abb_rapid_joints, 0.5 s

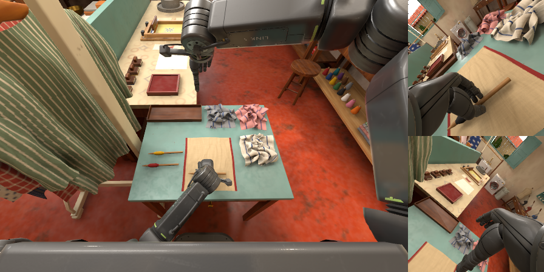R joints 115 13 -109 91 -103 69 -98, 568 20 1193, 0 0 -100, 100 0 0, 81, tips 13 -10 103, 18 89 104, 3 90 105, -11 90 102, -24 88 86. L joints -1 -1 -41 97 -27 -69 44, 407 -22 822, 0 0 -100, -100 0 0, 12, tips 13 -25 105, 20 -49 106, 5 -50 105, -9 -36 47, -18 -35 43. Torso joints 840. Base. Head 0 54. Camera 126 0 1500, 58 0 -82, 0 -100 0
T_ROB_R: MoveAbsJ [115.0,13.5,-109.0,91.3,-103.0,69.0,-97.9], vmax, fine, tool0;
T_ROB_R: g_MoveTo 80.6;
T_ROB_R: Set_thumb [12.5,-10.4,103.3];
T_ROB_R: Set_index [17.7,89.0,104.3];
T_ROB_R: Set_middle [3.3,89.6,105.3];
T_ROB_R: Set_ring [-10.5,89.9,102.2];
T_ROB_R: Set_little [-23.7,87.8,85.8];
T_ROB_L: MoveAbsJ [-0.8,-1.4,-41.3,96.6,-26.8,-69.2,44.5], vmax, fine, tool0;
T_ROB_L: g_MoveTo 11.9;
T_ROB_L: Set_thumb [13.1,-24.7,105.0];
T_ROB_L: Set_index [20.3,-48.6,105.9];
T_ROB_L: Set_middle [4.9,-49.6,105.2];
T_ROB_L: Set_ring [-8.6,-36.0,46.7];
T_ROB_L: Set_little [-18.3,-35.4,42.8];
Set_torso [839.9];
Set_base [0.0,0.0,0.0];
Set_head [0.0,54.5];

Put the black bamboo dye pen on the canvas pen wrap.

T_ROB_L: MoveAbsJ [-1.2,-1.6,-41.3,95.3,-27.9,-68.1,45.9], vmax, fine, tool0;
T_ROB_L: g_MoveTo 0.0;
T_ROB_L: Set_thumb [15.4,-38.0,101.5];
T_ROB_L: Set_index [19.0,-41.2,103.5];
T_ROB_L: Set_middle [4.6,-44.5,103.0];
T_ROB_L: Set_ring [-8.9,-35.3,47.0];
T_ROB_L: Set_little [-17.8,-34.9,42.8];
Set_base [-0.1,0.0,0.0];
Set_head [0.1,54.4];
